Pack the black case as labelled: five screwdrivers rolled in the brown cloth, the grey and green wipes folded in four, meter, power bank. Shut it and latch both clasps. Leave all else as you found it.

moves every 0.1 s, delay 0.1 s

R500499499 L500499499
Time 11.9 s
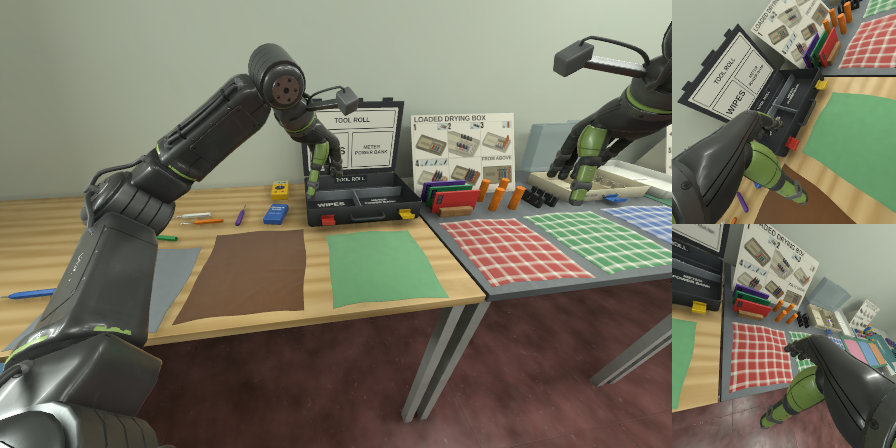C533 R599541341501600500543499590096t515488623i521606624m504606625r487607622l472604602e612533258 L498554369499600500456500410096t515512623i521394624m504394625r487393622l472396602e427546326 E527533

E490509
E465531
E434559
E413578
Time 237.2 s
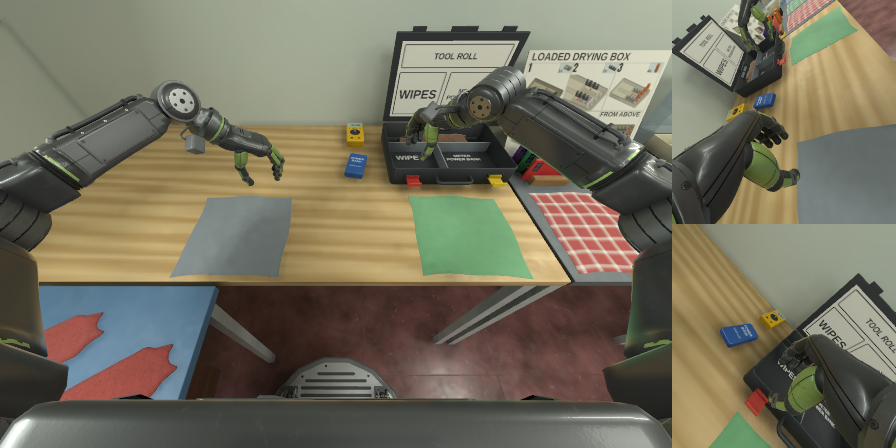C552 R553591379496599512467487593044t515517624i521576625m504577625r487577622l472579609e613559293 L457601361500600501408501462049t515485625i521421626m504421625r487420621l472418609e395558290 E500552

R457500481498502500500e483497514 L476499493500487500500i500501500
R457501481499502499500 L476499493500487500500
R456501480499502499500m500501500r500501500l500501500 L476499492500487500500
R456501480498502500500 L477500492500487500500
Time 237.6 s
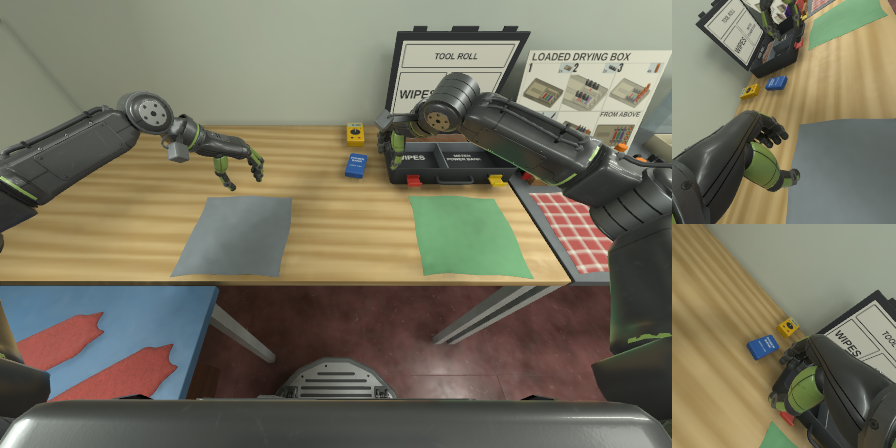C552 R534591371497599510470489595046t515516624i521577625m504577625r487578622l472579609e606558299 L446601358501600501418501443049t515485625i521421626m504421625r487420621l472418609e387557281 E500552

R457500480498502500500t500499500i500501500 L478501492500486500500e488496482
R457501480499502500500 L480501492500486499500e489494483
R457503481499502500500l500501500 L481501492500487499500m500501500r500501500l500501500
R458507481499502500500 L482504491500487500500
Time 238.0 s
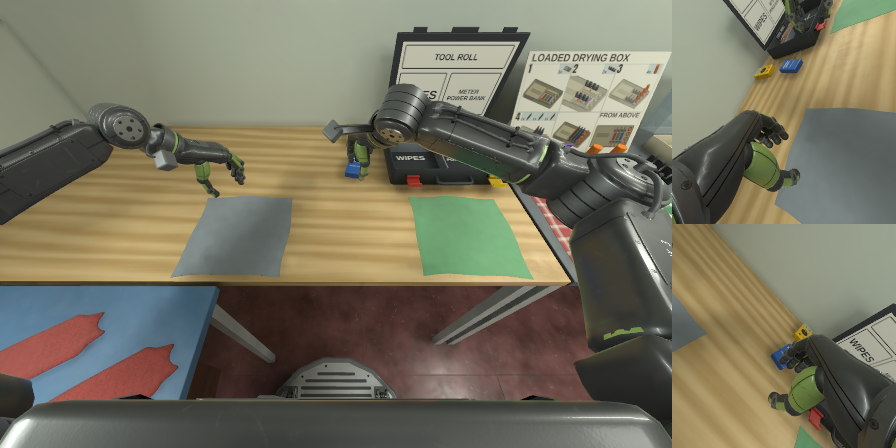C552 R514592362497600508473491596047t515516624i521578625m504578625r487578622l472580609e594559306 L437602355501600501432502427049t515485625i521421626m504421625r487420621l472418609e382556273 E500552

R459510481499502500500e464500512 L483505490500487500500
R461515481499502499500e466505509 L482508488500488500500
R462518482499502500500e465509507 L482511487500488501500
R463522482498501500500 L485514486500489501500
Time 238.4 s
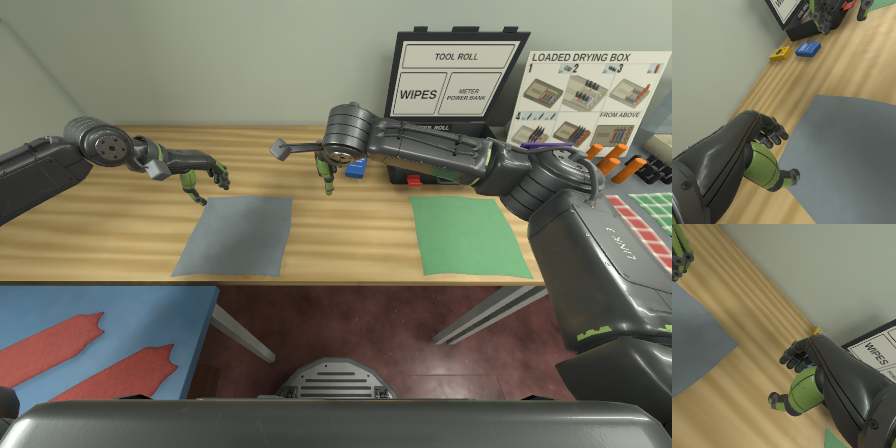C552 R496597354499600507476493597047t515516624i521578625m504578625r487578622l472581610e578560312 L428605351502600502447502415049t515485625i521421626m504422625r487421622l472419609e378555264 E500552

R465524483498501500500 L488516486500489500500
R466523484499502500500 L490516486500489500500
R468523484 L491516487500490500500
R472520486500501500500 L493514488500491500500
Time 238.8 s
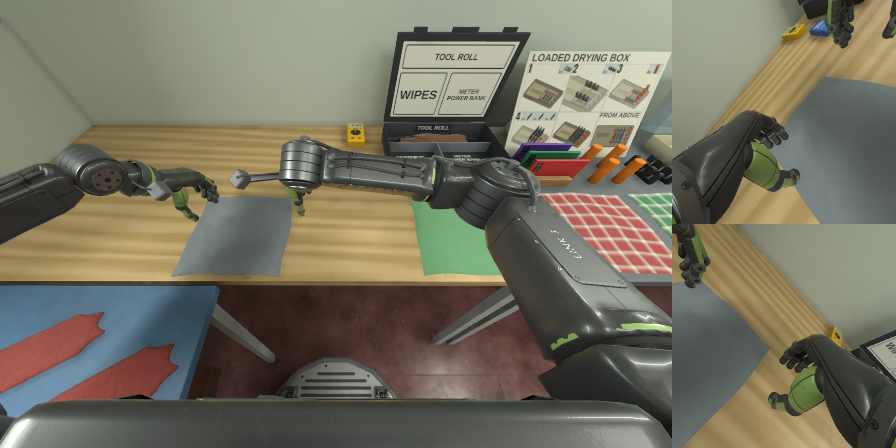C552 R480608346499600504479496598047t515516624i521578625m504578625r487578622l472581610e563566313 L422612345501600502463502407049t515485625i521421626m504422625r487421622l472419609e375556256 E500552

R476517488499501500500e474507497 L494512489500492500500
R481514490 L495509492500494500500
R485511492 L496507493500495501500
R489507494500501500500 L498505495500497501500
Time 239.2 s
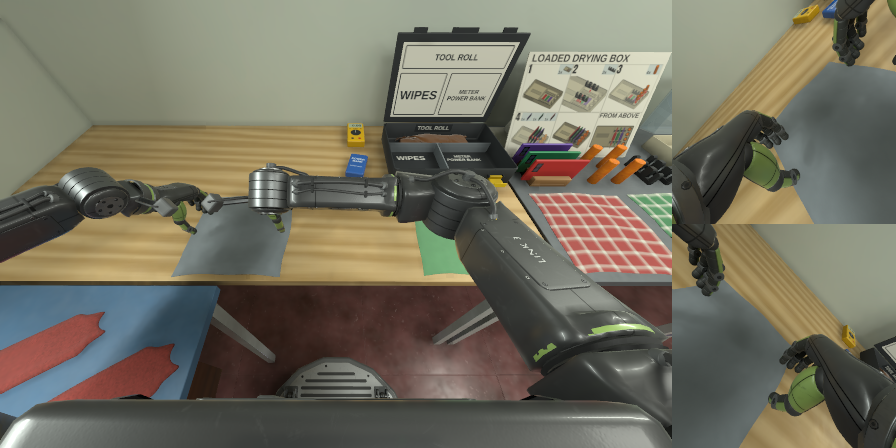C552 R469616341499600503480497598047t515516624i521578625m504578625r487578622l472581610e552570312 L419618341501600502474502403048t515485625i521421626m504422625r487421622l472419609e374556252 E500552

R493504495 L499503496500498500500
hold
R500500499
hold
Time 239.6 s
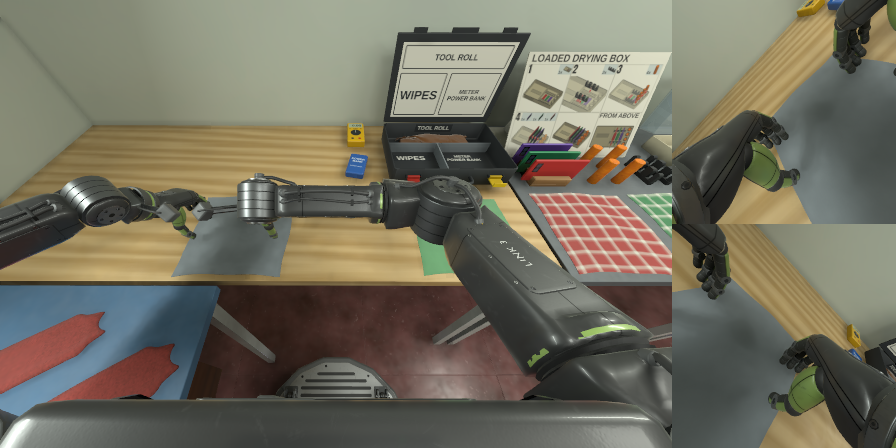C552 R465619340500600503481497598047t515516624i521578625m504578625r487578622l472581610e548572311 L418620339501600502478502403048t515485625i521421626m504422625r487421622l472419609e374556251 E500552

hold
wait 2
R502498499
L502498499
hold
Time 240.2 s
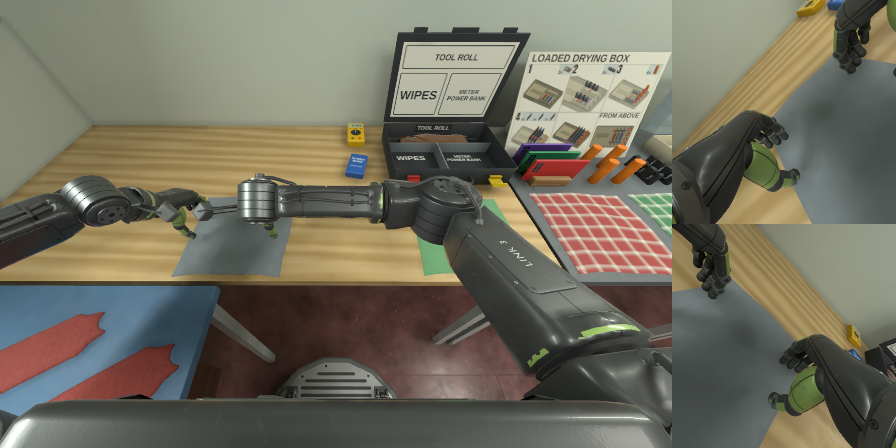C552 R465619340500600503481497598047t515516624i521578625m504578625r487578622l472581610e548572311 L418620339501600502478502403048t515485625i521421626m504422625r487421622l472419609e374556251 E500552

hold
hold
R501502499 L501502499
R502505499 L501505499
R502507499 L501506499
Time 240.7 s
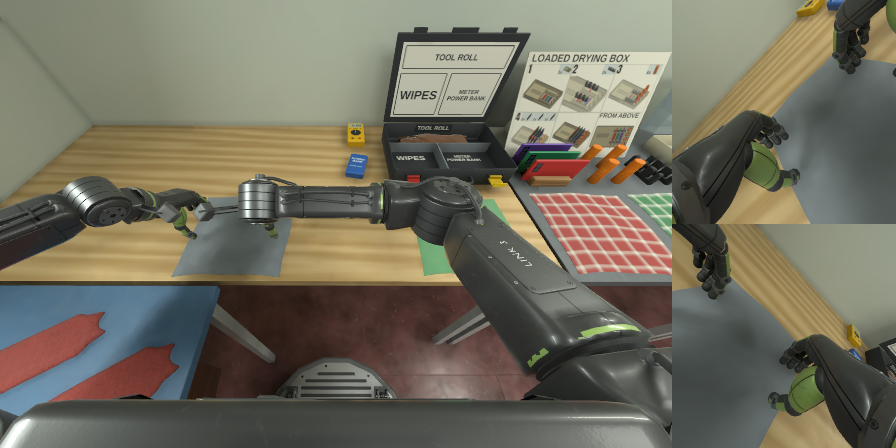C552 R465620340500600503481497598047t515516624i521578625m504578625r487578622l472581610e548572311 L419621339501600502477502403048t515485625i521421626m504422625r487421622l472419609e374556251 E500552

R501506499 L501505499
R501506498 L501506498
R501505498 L501505498
R501503499 L501502499
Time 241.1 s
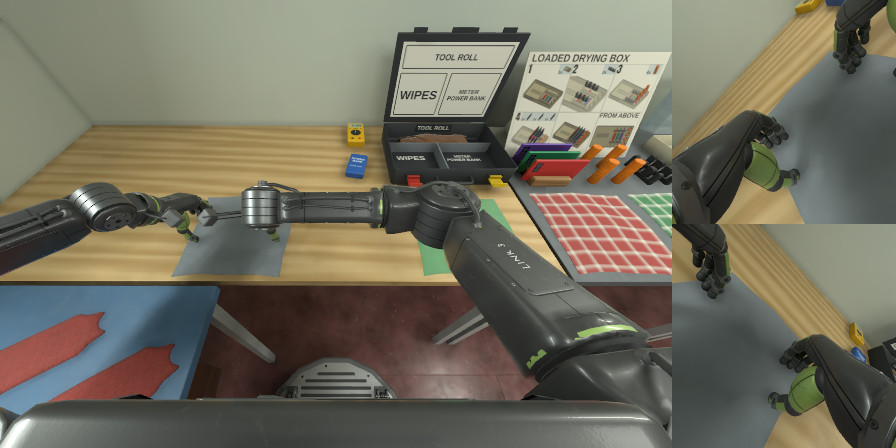C552 R466623339499600503481497598047t514516624i521578625m504578625r487578622l472581610e548574310 L419624339501600502478502403049t514485625i521421626m504422625r487421622l472419609e374557252 E500552

Rt501499500 Lt501500500
hold
hold
Rt501505500i500495500m500495500r500495500l500496500 Lt501495500i500505500m500505500r500505500l500506500
hold
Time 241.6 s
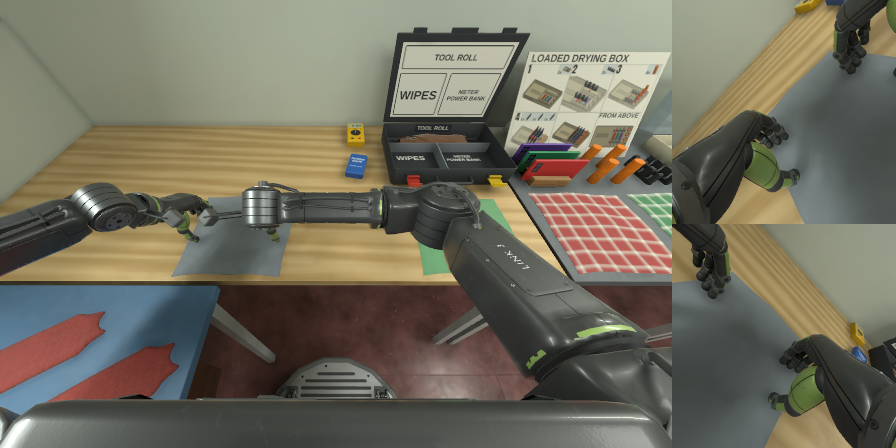C552 R465623340499600502481497598047t515515624i521578625m504578625r487578622l472581610e548574310 L418624340501600502478502403048t514485624i521422626m504422625r487421622l472419609e374557252 E500552

Ri500495500m500495500r500495500 Li500505500m500505500r500505500l500506500
Rt500504500i500495500m500495500r500495500l500496500 Lt501495500i500506500m500505500r500505500l500506500
Rt500504500i500495500m500495500r500495500l500496500 Li500506500m500505500r500505500l500506500
Rt500499500i500495500m500495500r500495500l500496500 Lt500495500i500506500m500505500r500505500l501506500
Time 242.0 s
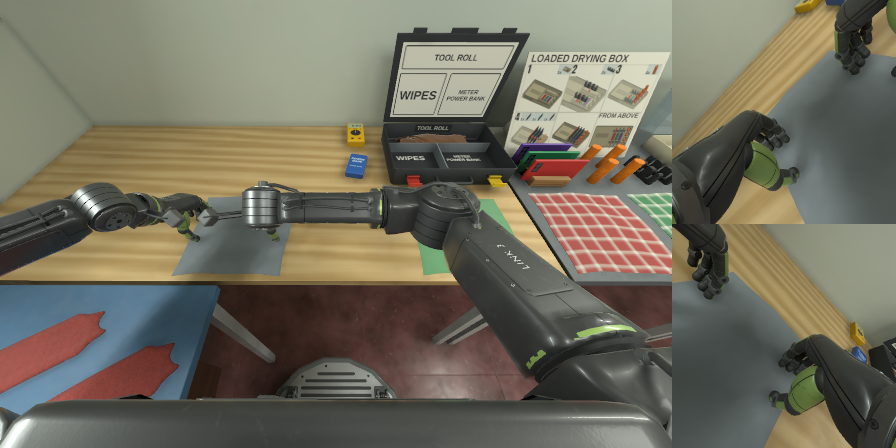C552 R465623340499600502481498598038t515518624i521571625m504571625r487571622l472576610e548574310 L418624340501600502478502403038t515482625i521429626m504429625r487428622l472428609e374557252 E500552

Ri500495500m500495500r500495500l500496500 Lt500495500i500506500m500505500r500505500l501505500
Ri500495500m500495500r500495500l501495500 Lt500494500i500506500m500505500r500505500l500505500
Ri500495500m500495500r500495500l501495500 L501502500t501494500i500506500m500505500r500505500l500505500
Ri500495500m500495500r500495500l500495500 Lt501493500i500506500m500505500r500505500l500505500
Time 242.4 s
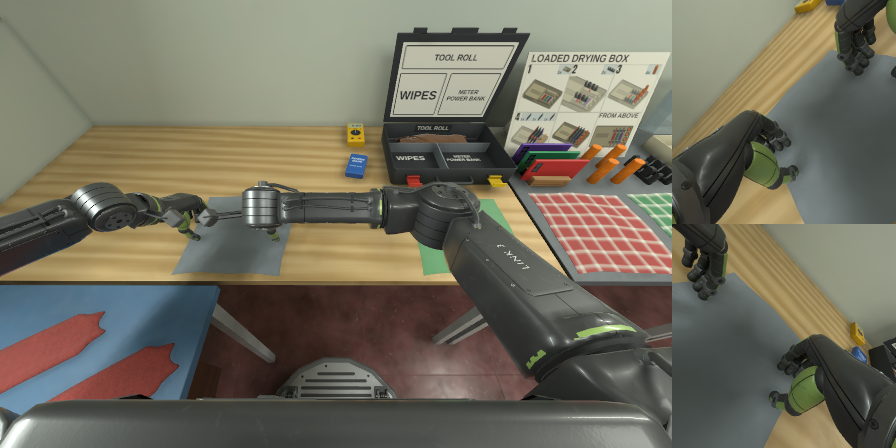C552 R465623340499600502481497598032t515518624i521565625m504565625r487565622l472570610e548574310 L418624339501600502478502403029t514479625i521436626m504435625r487434622l472434609e374557252 E500552

Ri500495500m500495500r500495500l500495500 Lt501493500i500506500m500505500r500505500l500505500
Ri500494500m500495500r500495500l500495500 Lt501492500i500506500m500505500r500505500l500505500
Ri500494500m500495500r500495500l500494500 Lt501492500i500506500m500505500r500505500l500505500
Ri500494500m500495500r500495500l500494500 Lt501492500i500507500m500505500r500505500l500505500
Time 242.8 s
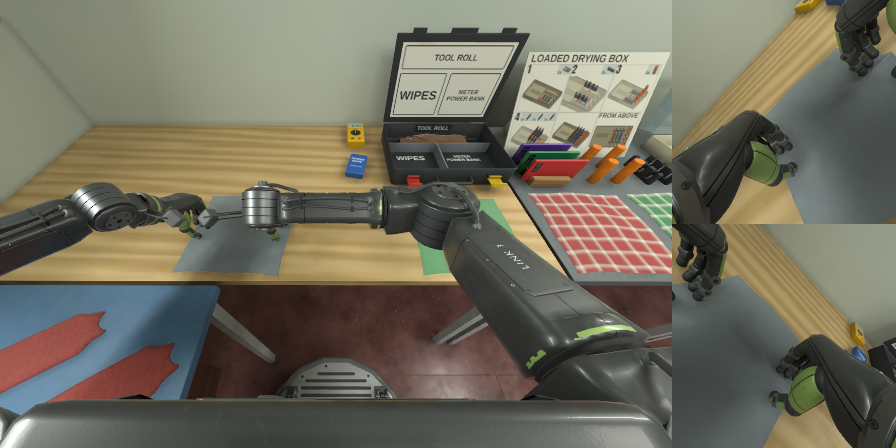C552 R465623340499600503481497598026t515518624i521559626m504559625r487559622l472564610e548574310 L418624340501600502478502403017t514474625i521443626m504441625r487440622l472441609e374557252 E500552

Ri500494499m500495500r500495500l500494500 Lt501491499i500507499m500505500r500505500l500505500
Ri500493499m500495500r500495500l500494500 Lt501491499i500507498m500506500r500505500l500505500
Rm500495500r500494500l500494500 Lt500491499m500506499r500505500l500505500
Ri500496500m500495500r500494500l500494500 Lm500506499r500505500l501505500
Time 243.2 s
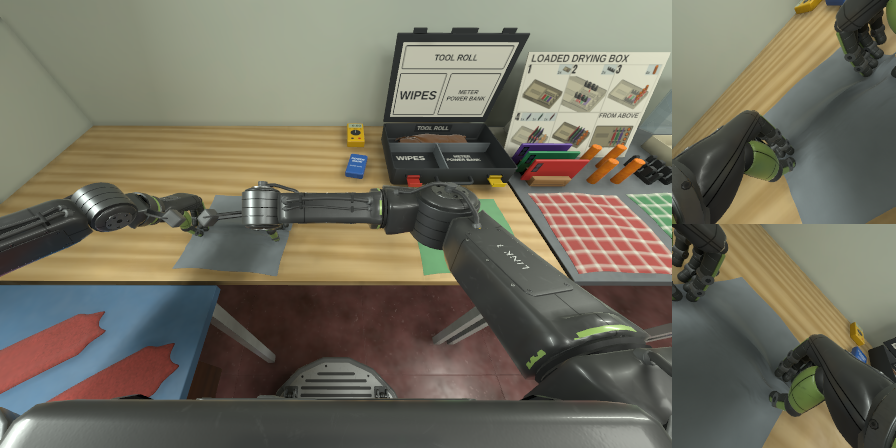C552 R465623340499600503481497598020t515518624i521552625m504553625r487553622l472556610e548574310 L419624340501600502478502403002t515466625i521452625m504447626r487446622l472447609e374557252 E500552

Ri500496499m500495500r500495500l500494500 Lt500494500i500501500m500505500r500506500
Rt501512499m500498499 Lt500493500
Rt502529494i499488495m501495497 Lt500492500l500501500
Rt504543485i498482491m501491494 Lt500490499
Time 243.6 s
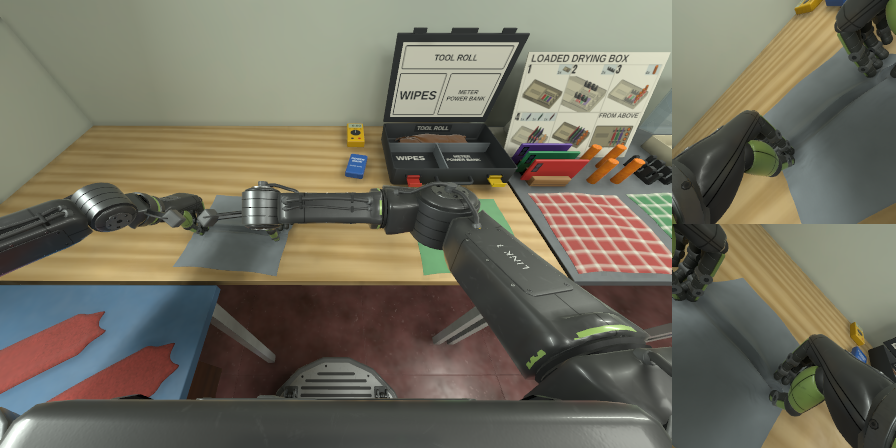C552 R465623340499600503481497598011t515522624i521547624m504548625r487547622l472550610e548574310 L419624340501600502478502403000t515463626i521452625m504452626r487453622l473451609e374557252 E500552

Rt505539483i497481490m501489495 Lt500491498m500502499
Rt505530485i497482489 Lt502479492i499510496m501506497
Ri497481489 Lt504463483i497519491m501510495
Rt506529485 Lt507455474i496524487m501512493
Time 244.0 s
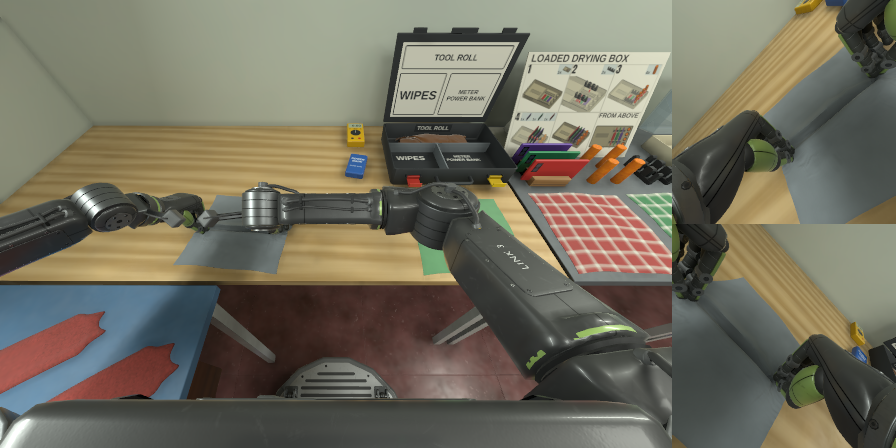C552 R465623340499600503481497598000t514540621i521545624m505543623r487547622l472549610e548574310 L419624340501600502478502403000t514458625i522451625m504453625r487453622l472451609e374557252 E500552

Rm501493496 Lt507457475
hold
Lt507463477
Rt506528485
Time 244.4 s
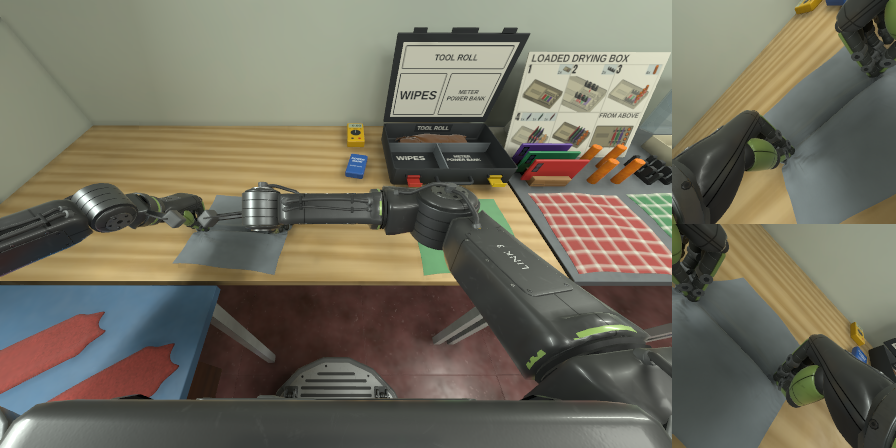C552 R465623340499600503481497598000t514541621i521545624m504543623r487547622l472549610e548574310 L418624340501600502477502403000t514452624i522451625m505454625r487453622l472451609e374557252 E500552

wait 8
R501495499 L501495498
R501490499 L501490498
R501487499 L501487499
R501488499 L501488499
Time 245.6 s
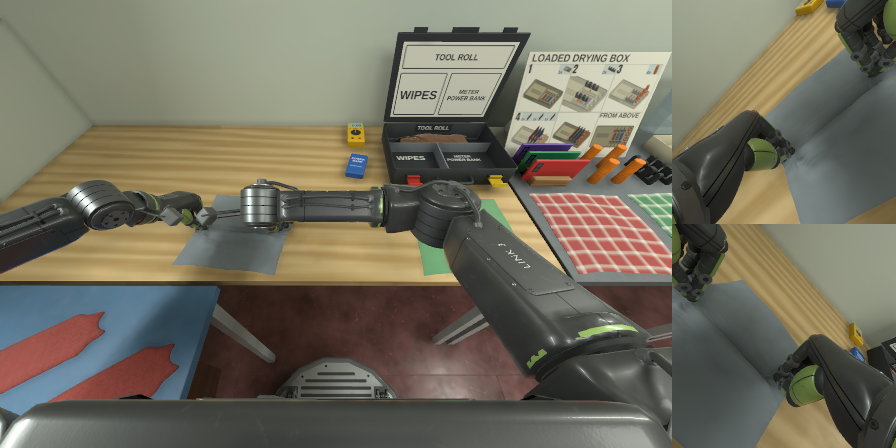C552 R466621339500600503481497598000t514542621i521545624m504543623r487547622l472549610e548574310 L419622339501600502478502403000t514452624i522451625m505454625r487453622l472451609e374557251 E500552

R501492499 L501492499
hold
Ri498483490m501497496r500504500l501502500
R501499499l501503500 Lt501505501i499499500m499496500r500496500l500496500
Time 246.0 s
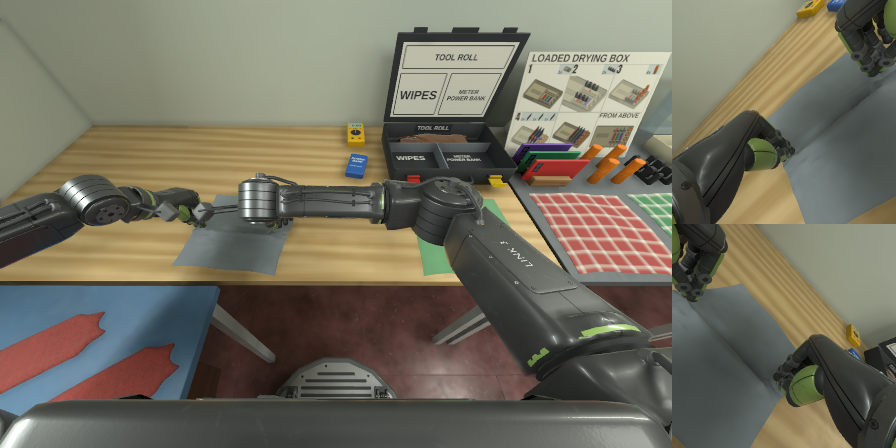C552 R466618339499600503481497598000t514542621i521546624m504543623r487547622l472549610e549572311 L419619339501600502478502403000t514452624i522451625m505454625r487453622l472451609e374556251 E500552

Rt505521490i498486493m501498498
Rt503512494i500490495m501499499r500501500
Rt502504498i500495498m501501501 Lt501495497i499506498m499499500
Rt501495501i499500500m500503502 Lt501491495i499508497m499500500
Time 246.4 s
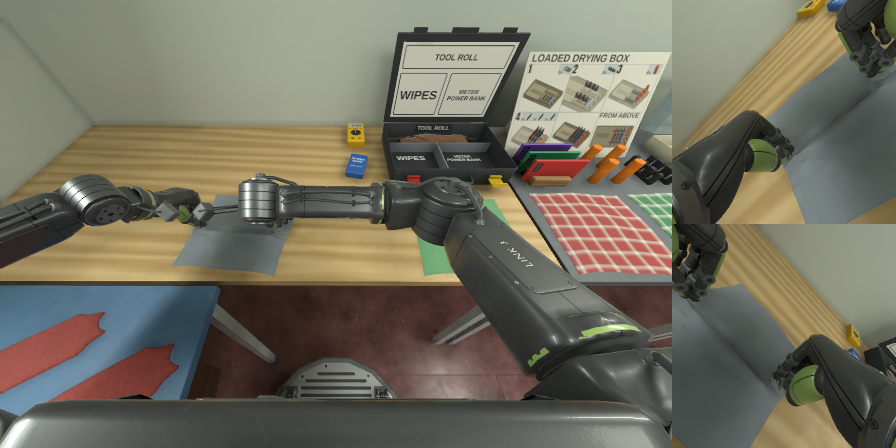C552 R466618339500600503481497598000t515543620i524546624m504546623r487551622l473552610e549572310 L419620339501600502478502403000t514454624i522447626m504452624r487449622l472447609e374556251 E500552

Rt500490503i497504502m500504502 Lt501494497i499506498m499499500
Lt500500499i499503499m500498501
Rt500494501m500501500 Lt500502500i500502499m500497501
Rt500498500
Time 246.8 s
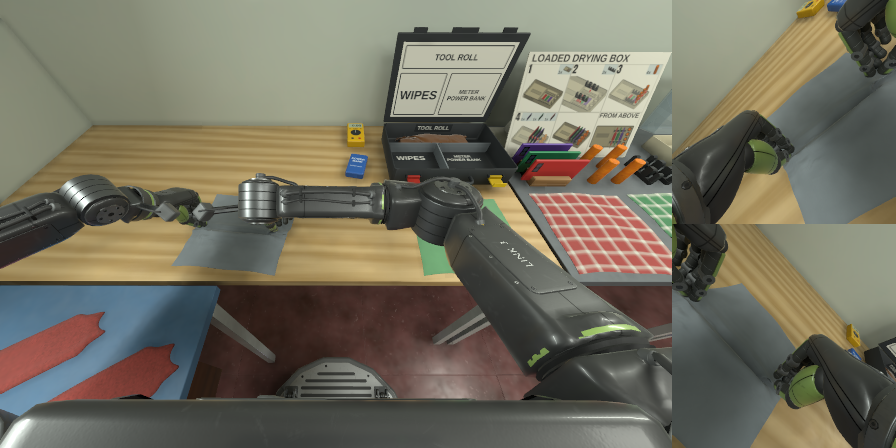C552 R466618339500600503481497598000t514534623i521549625m504550625r487551622l473552610e549572310 L419620339501600502478502403000t514454622i522448626m503452624r487449622l472447609e374556251 E500552

R501499499500501500500t501506498i500498499m500498499l500501500 Li500502499m499497501
R503499498500504500500t501504500i500503500m500503500r500504500l499504500 L500499501500499500500t500505501i500498501m498494502r500496500l500496500
R504499496500508500500t500499501i500511501m500510500r500508500l500508500e495498500 L499499503500498500500t500510501i500494501m498491502r500493500l500494500
R505499495500510500500t500485502i502524502m500522501r500519500l499517500 L499499504500498500500t500524501i501481501m499479502r500480501l500480500
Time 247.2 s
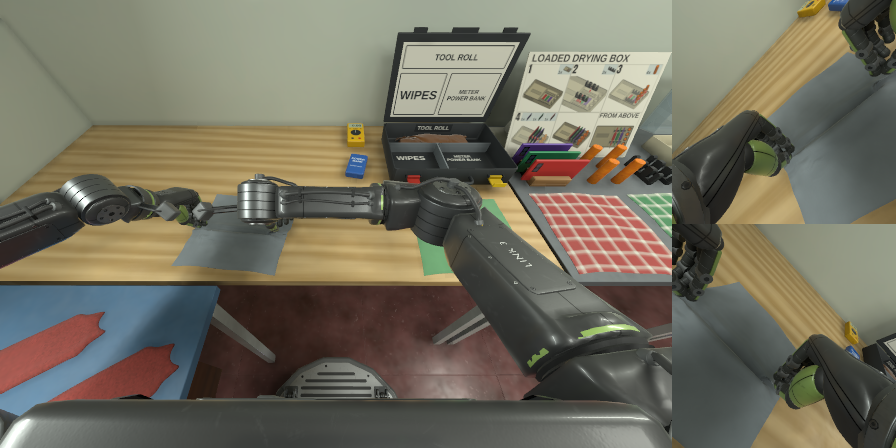C552 R466619339500600503485497599000t515536622i521547624m504550625r487553622l472555610e548572310 L418620340501600502478502402000t514457623i523446627m502448626r487447622l472445609e374556251 E500552

R505499495501509500500t500495502i500514501m500511501r500509500l500506499 L499499504500498500500t500510500i499493499m501493500r500495500l500494500
R505499496501509500500t500487501i500518499m500515500r500515500l500515500 L499499504500498501500t500515500i499485499m501487499r500488500l500490500
R505500496500510500500t500497500i499506499m500504500r500505500l501507500 L499499503t501502500i499496498m502498499r500498499l501498500
R505500496500510500500t500485500i499516499m500515500r500515500l499517500 L499499504500499500500t501514500i499486499m501486499r501487499l500485500
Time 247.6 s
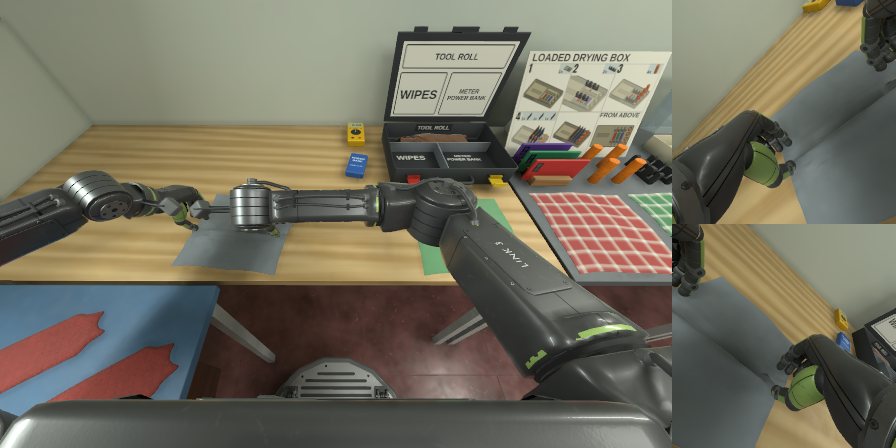C552 R468618338500600503500497600029t515525624i521568626m504569625r487569622l472569610e546572310 L417620342500600502481502402026t514474623i522433627m502433626r487434622l472433610e374557253 E500552

R504500496500509500500t500480500i500520500m500519500r500519500l500520499 L499499503500498500500t501522500i499478499m501482500r501483500l499480500
R503499497m500518500 Lm500482500r501484501l500482499
Ri500510500r500511499l501509498 L500499500t500513501i500488500m501487500r500485500l501490499
Rl501502499 Ll502496499
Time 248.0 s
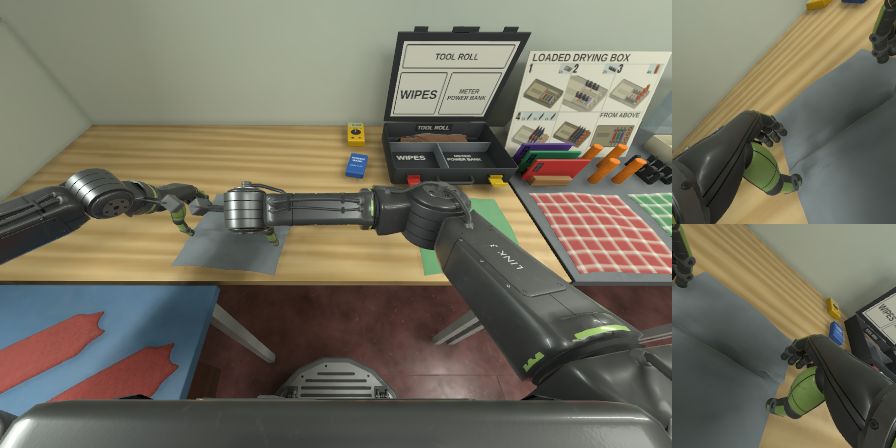C552 R469619336500600503510497599068t514505624i521589625m504588625r487588622l472591609e544573309 L417620343500600502483502401067t515495624i521411626m503414626r488417622l472412609e375557254 E500552

Ll501497499
R501500499 Lr500498500l500497499
R501503499 L501502499
R501505499 L501505499
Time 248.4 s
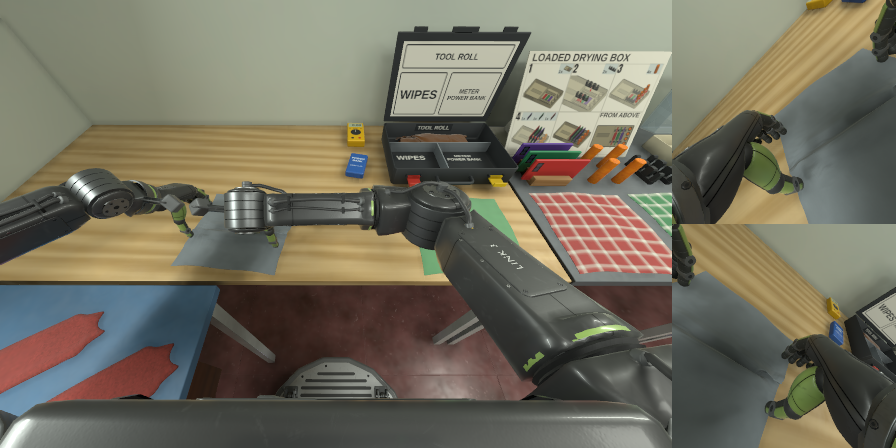C552 R469619336500600503510497599072t515503624i521590625m504590625r487591621l473589609e544573309 L417620343500600502483502401072t515497625i521410626m504410626r488410622l473409609e375557254 E500552

R501506500 L501506499
R501506500 L501506499
R501506499 L501506499
R501505499 L501505499
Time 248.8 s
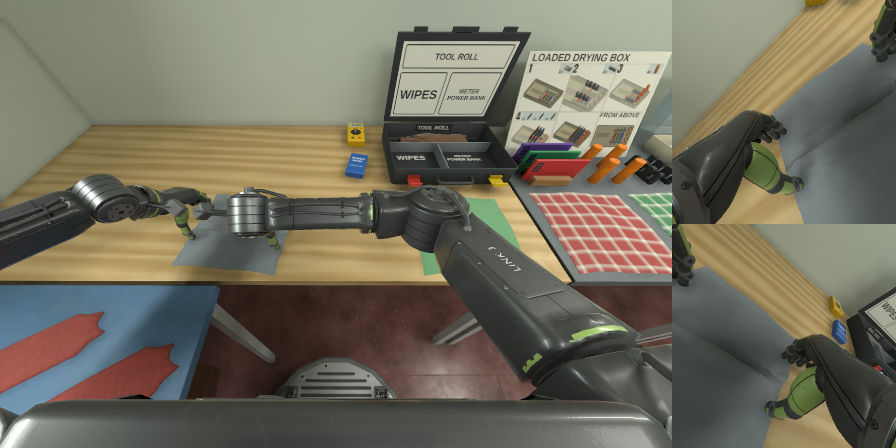C552 R469622337500600503510497599072t515503624i521590625m504590625r487591621l473589609e544575309 L417623343500600502483502401072t515497625i521410626m504410626r488409622l473407608e375558254 E500552

L501502499
Rt501500500 Lt501495500i499501500m500502500r500505500l500505501
Lt501488500i499505500m500504499
Lt501481500i499508500m500506499
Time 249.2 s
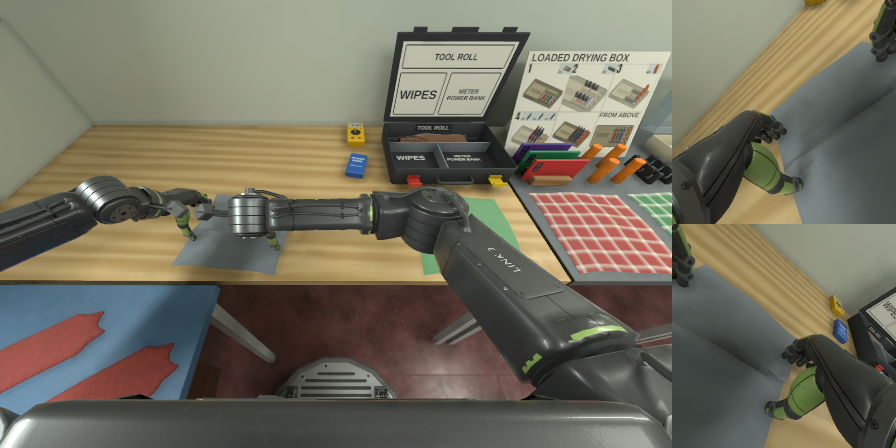C552 R469622337500600503510497599072t515503624i521590625m504590625r487591621l473589609e544576309 L416624343500600501483501401071t514497625i521410626m504411626r488412622l473410609e375558255 E500552

Li500508500r500503500l500502500
Lt501484499i500508500m500506500r500505500l500505500
Lt501512499i501493499m500494500r500495500l500499500
Lt500518499l500494499
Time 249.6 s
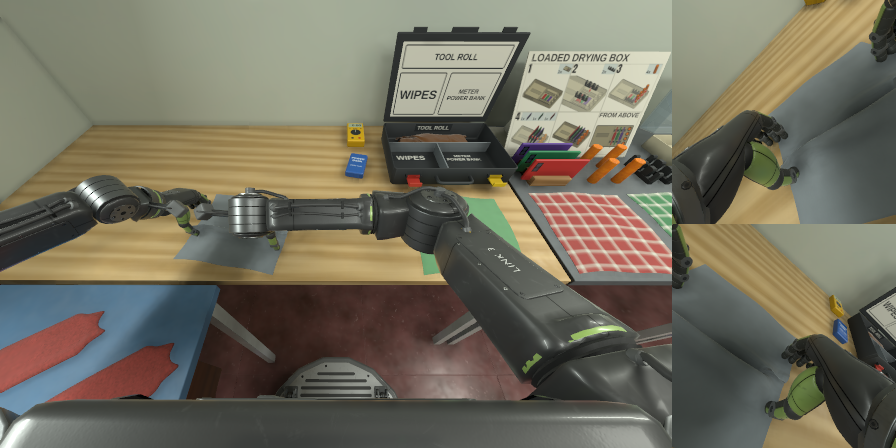C552 R469622337500600503510497599072t515503624i521590625m504590625r487591621l473589609e544576309 L416624343500600501483501401047t515481625i521420626m504417625r488417622l473416609e375558255 E500552

Rt501501501 L501502499500500500500t500522499
R501502498 Lt500516499
Lt501510499l500498500
Lm500500501
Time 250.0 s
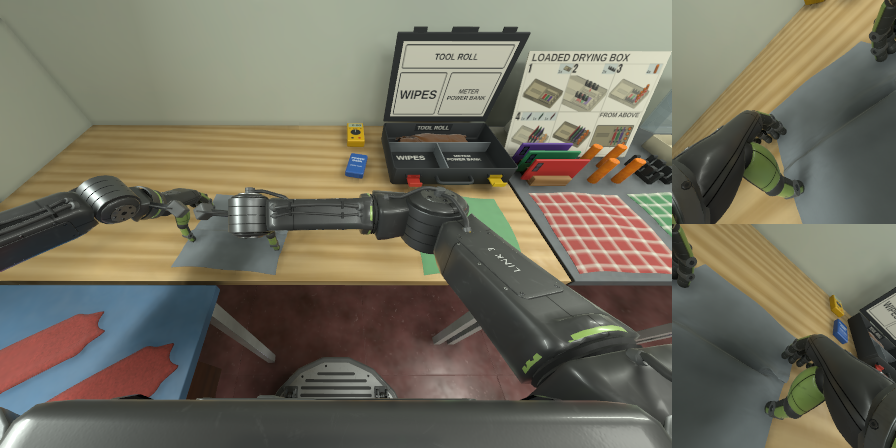C552 R469622337500600503510497599072t514503625i521590625m504590625r487591621l473589609e544576309 L417624343500600501483501401078t515503624i521410625m504410625r488410622l473408608e375558255 E500552

Rt502500500 Lt501501500
Rt502500500 Lt500498500
Rt501503500i500495500m500495500r500494500l499496500 Lt500496501
Rt501504500l499496500 Lt500494501
Rm500495500r500494500l499498500 Lt500494501
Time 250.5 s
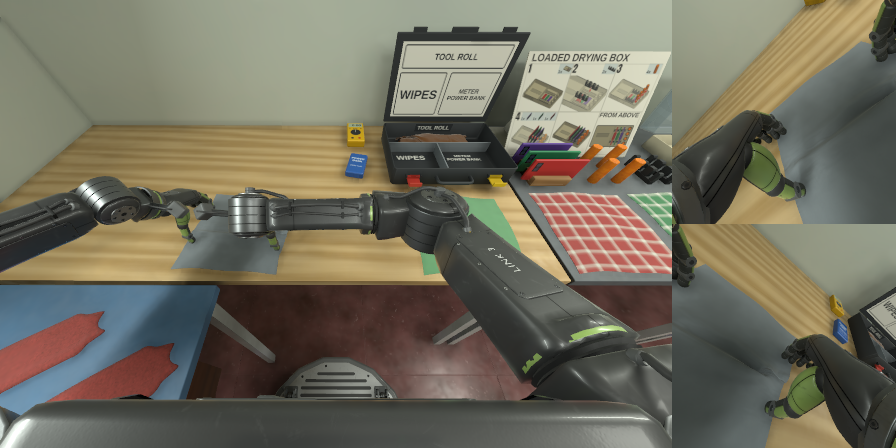C552 R469622337500600503510498599071t515504625i521589625m504589625r487590621l473588609e544576309 L417624344500600502483502401079t515504623i521410625m504410625r488410622l473409608e375558255 E500552

Rt500504500i500495500m500495500r500495500l500502499 Lt500493500
Rt500505500i500495500m500495500r500495500 Lt500493500m499500500
Ri500495500m500495500r500495500l499503498 Lt500494500
Rt501506500i500495500m500495500r500495500l499508498 Lt500495500
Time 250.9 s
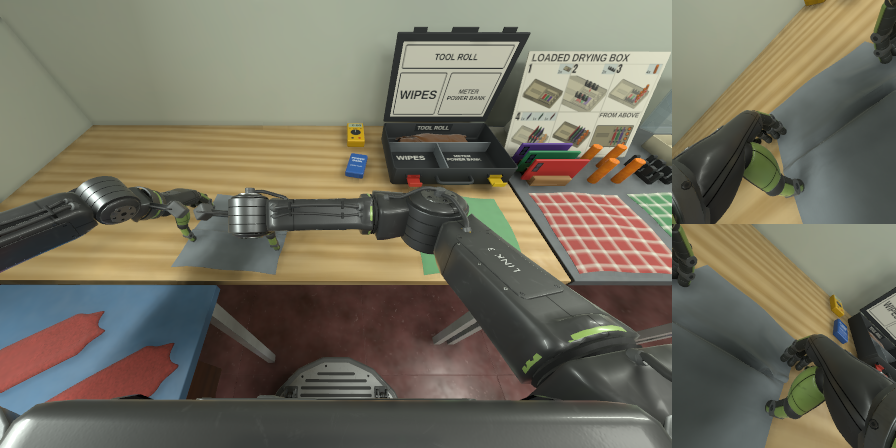C552 R469622337500600502510498599063t514505624i521582625m504583625r487582621l474583611e544576309 L417624343500600502483501401074t515499624i521410625m504409625r488410622l473409608e375558255 E500552

Rt501506500i500495500m500495500r500495500
Rt501506500i500495500m500495500r500495500
Rt501506500i500495500m500495500r500495500 Lt500497501
Rt501507500i500495500m500495500r500495500
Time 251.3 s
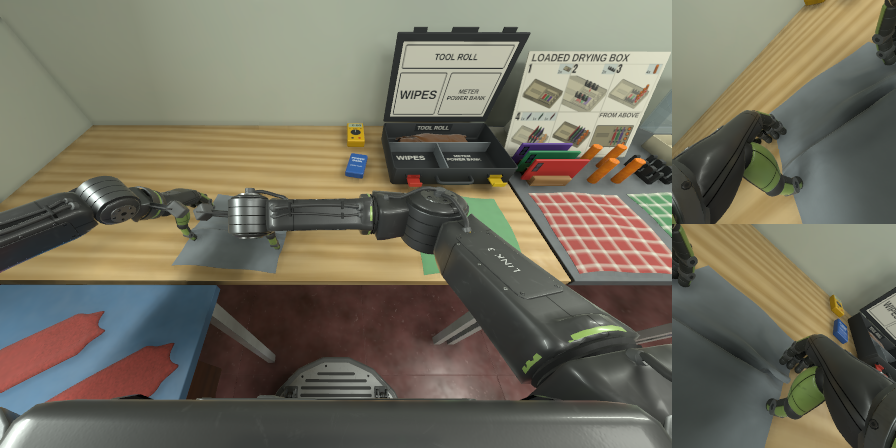C552 R469622337500600503510498599055t514507624i521577626m504577625r487576621l472590609e544576309 L417624343500600501483501401071t515496624i521410625m504409625r488410622l473409608e375558255 E500552

Ri500495500m500495500r500495500 Lt500498501m500501500
Rt500507500i500495500m500495500r500496500
Rt500507500i500495500m500495500r500496500 Lm501501500
Ri500494500m500495500r500496500
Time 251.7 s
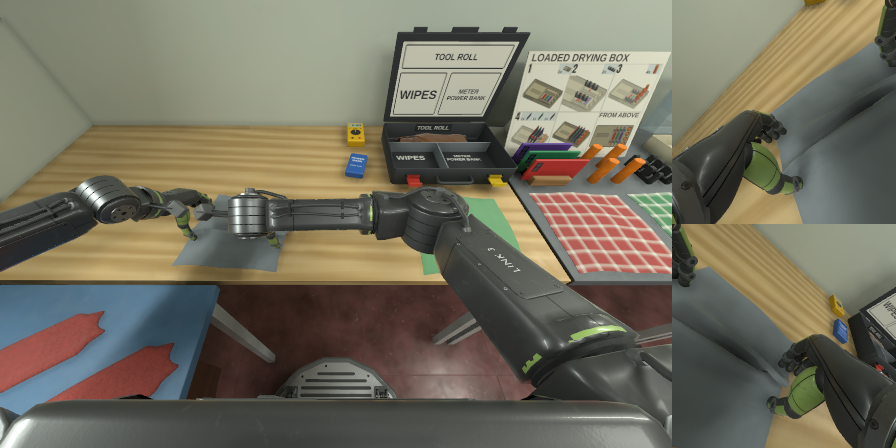C552 R469622337500600503510497599046t515510624i521570626m504571625r487570621l472590609e544576309 L417624343500600501483501401071t515496625i521410625m503410625r488410622l473409608e375558255 E500552

Rt501501501i500494500m500495500r500496500
Ri500494500m500495500r500496500 Lt501499500
Rt501500500i500494500m500495500r500496500
Ri500494500m500495500r500496500
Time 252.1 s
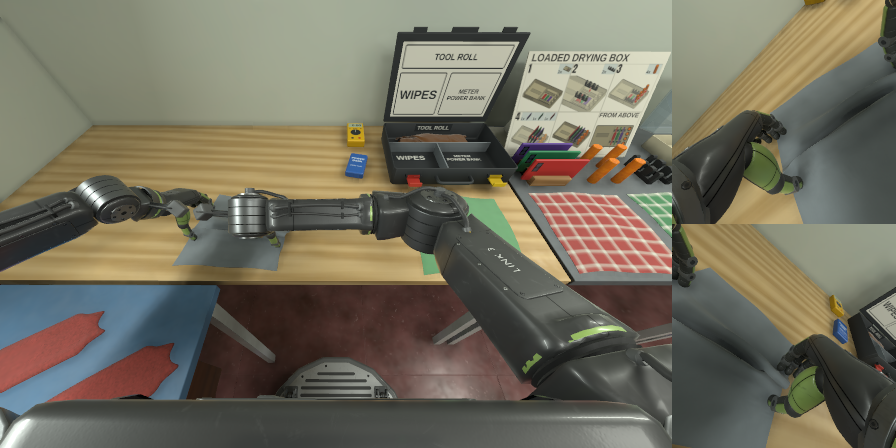C552 R469622337500600503510497599037t514512625i521563626m504565625r487566621l472590609e544576309 L417624343500600501483501401071t515496625i521410625m504410625r488410622l473409608e375558255 E500552

Ri500494500m500494500r500496500 Lm500499500
Ri500494500m500494500r500496500 Lt500499500
Ri500494500m500494500r500496500
Ri500494500m500494500r500495500
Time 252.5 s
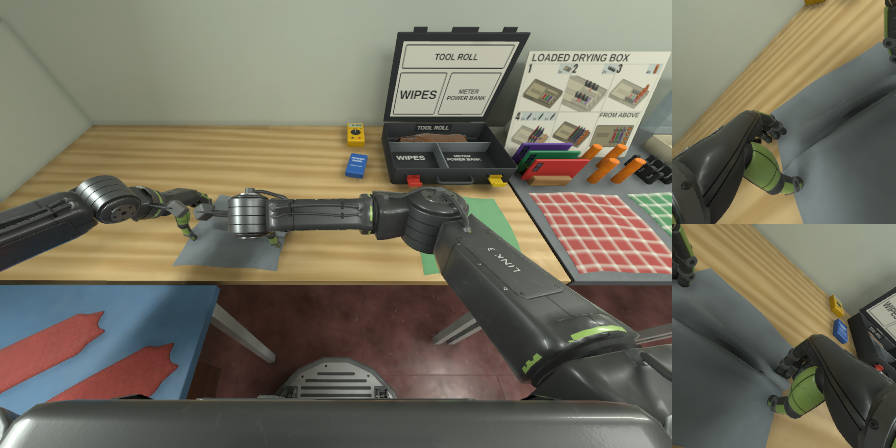C552 R469622337500600503510497599031t514512624i521556626m504558626r488561621l472590609e544576309 L417624343500600501483501401071t515496624i521410625m504410625r488410622l473409608e375558255 E500552

Ri500493499m500494500r500495500
Ri500494498m500494499r500495500 Lt501500500m499500500
Rm500494500r500495500
Rt501507500m500499499r500492500
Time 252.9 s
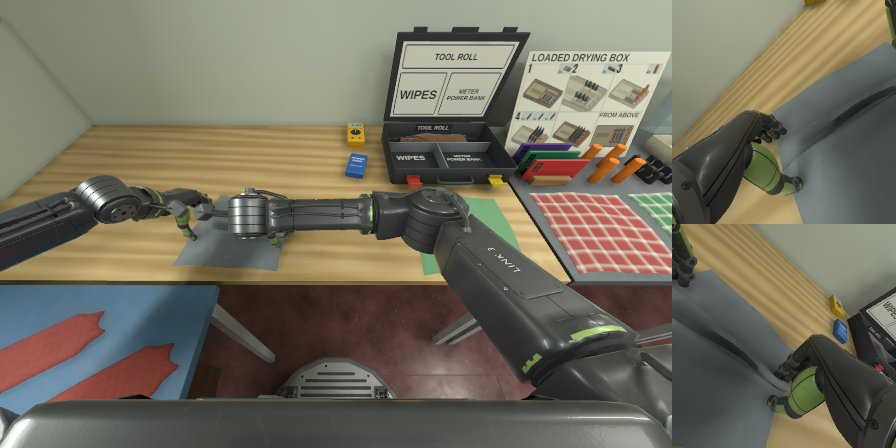C552 R469622337500600503510497599023t514511624i521548625m504551625r488555621l472590609e544576309 L417624343500600501483501401071t515496624i521410625m504410625r488410622l473409608e375558255 E500552

Rt502524497i499492497m501497498l500499500
Rt504540490i498484492m501493495
Rt505544485i497480489m501490495l500498501
Rm501490496l500497501
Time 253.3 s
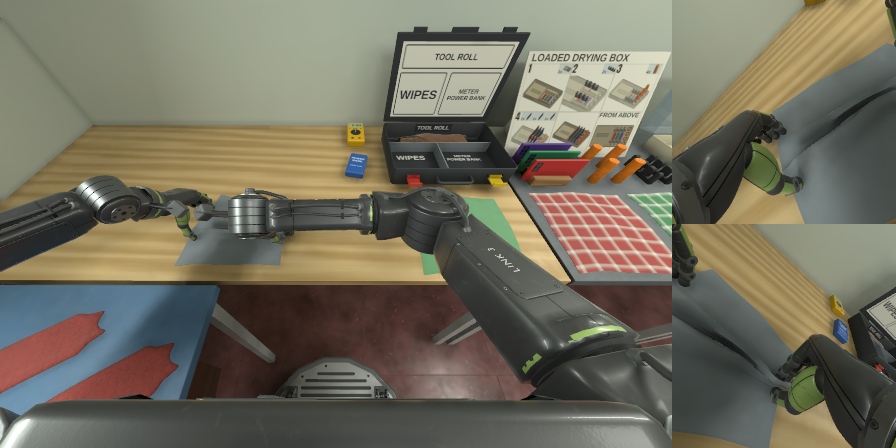C552 R469623337500600503510497599002t516528623i520543623m505546623r488548622l472589609e544576309 L417624344500600501483501401072t515496624i521410625m503410625r488410622l473409608e375558255 E500552

Rt504533486m501491497
Rt504534485l501499500
Rt504535484 Lm501500501
Rt504535484
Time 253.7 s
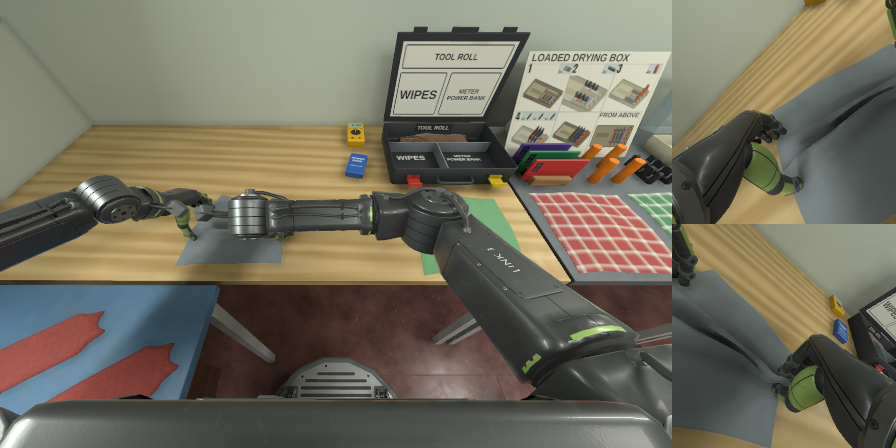C552 R469623337500600503510497599000t516530623i521544624m504542623r488547621l472586610e544576309 L417624343500600501483501401072t515496624i521410625m504410625r488410622l473409608e375558255 E500552

Rt504536483l500499500
hold
Lt500500501m500499500
hold
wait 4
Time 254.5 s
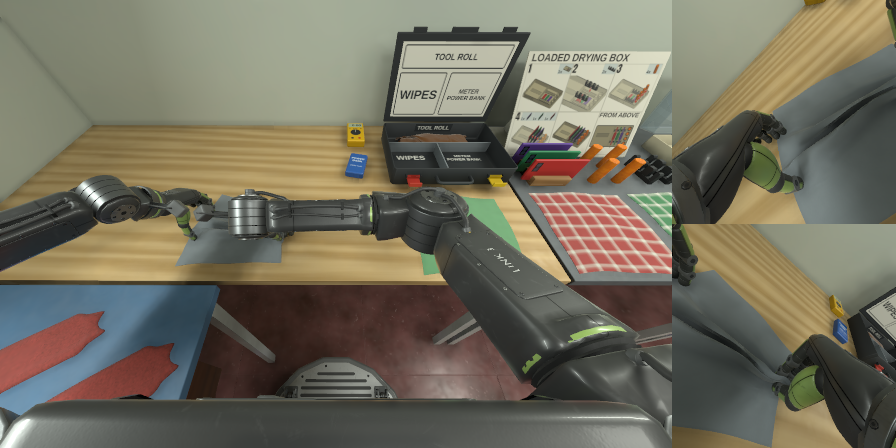C552 R469623337500600503510497599000t516531623i521545624m504543624r488547621l473586610e544576309 L417624344500600501483501401072t515496625i521410625m504409626r488410622l473409608e375558255 E500552

Lt500501499m500500499
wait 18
Lt500501501
hold
hold
hold
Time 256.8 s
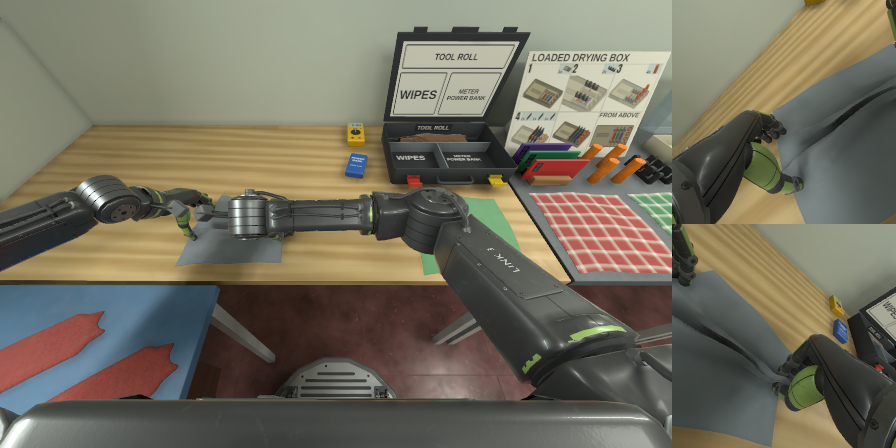C552 R469623337500600503510497599000t516531623i521545624m504543624r488547621l473586610e544576309 L417624344500600501483501401072t515497625i521410625m504409625r488410622l473409608e375558255 E500552

Lt501501500
hold
Lt501501499
hold
hold
hold
L500500499
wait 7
Lt499500500
hold
hold
hold
hold
Lt499500501
hold
hold
